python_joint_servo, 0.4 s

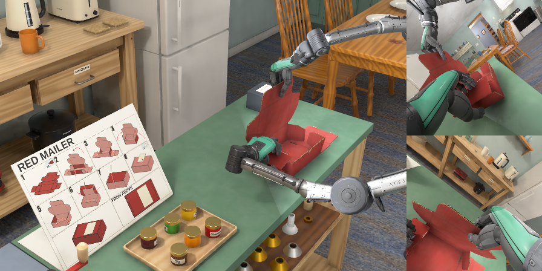R joints 125 13 -118 70 89 -60 64, 658 -23 1046, 2 0 -100, 100 -6 2, 0, tips 15 37 124, 21 50 125, 4 50 125, -11 49 120, -27 50 109. L joints 59 21 -23 46 102 -92 -90, 592 131 888, 1 -56 -83, 6 83 -56, 54, tips 15 -14 124, 21 -83 126, 4 -84 126, -12 -79 121, -27 -80 109. Torso joints 233. Base. Camera 7 1441 1805, 47 -73 -50, -84 -55 1
right.servo_j([2.189, 0.221, -2.058, 1.226, 1.548, -1.046, 1.109])
right.gripper.move(0.000)
right.move_thumb(0.015, 0.037, 0.124)
right.move_index(0.021, 0.050, 0.125)
right.move_middle(0.004, 0.050, 0.125)
right.move_ring(-0.011, 0.049, 0.120)
right.move_little(-0.027, 0.050, 0.109)
left.servo_j([1.033, 0.367, -0.397, 0.812, 1.774, -1.599, -1.564])
left.gripper.move(0.054)
left.move_thumb(0.015, -0.014, 0.124)
left.move_index(0.021, -0.083, 0.126)
left.move_middle(0.004, -0.084, 0.126)
left.move_ring(-0.012, -0.079, 0.121)
left.move_little(-0.027, -0.080, 0.109)
torso.move(0.233)
base.move(0.000, 0.000, 0.000)

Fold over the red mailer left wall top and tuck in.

right.servo_j([2.184, 0.218, -2.058, 1.219, 1.549, -1.044, 1.105])
right.move_thumb(0.015, 0.055, 0.117)
right.move_index(0.020, 0.037, 0.121)
right.move_middle(0.005, 0.048, 0.124)
right.move_ring(-0.011, 0.047, 0.119)
right.move_little(-0.027, 0.049, 0.108)
left.servo_j([1.004, 0.363, -0.381, 0.835, 1.781, -1.571, -1.583])
left.gripper.move(0.047)
left.move_thumb(0.015, -0.017, 0.123)
left.move_index(0.021, -0.080, 0.125)
left.move_middle(0.004, -0.081, 0.125)
left.move_ring(-0.012, -0.078, 0.121)
left.move_little(-0.028, -0.080, 0.110)
